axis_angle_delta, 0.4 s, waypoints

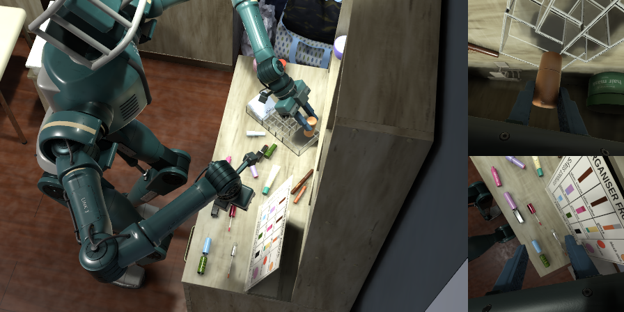R 433 -236 259, 8 25 -96, 96 -30 0, 50. L 591 148 85, 65 -23 -72, 34 94 0, 30. Base. Camera 560 -978 1722, -9 51 -86, 98 18 1

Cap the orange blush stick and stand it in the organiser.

right position: 0.0 0.0 0.0
left position: 0.6 0.1 -2.2; gripper: 1.8
base: 0.0 0.0 0.0
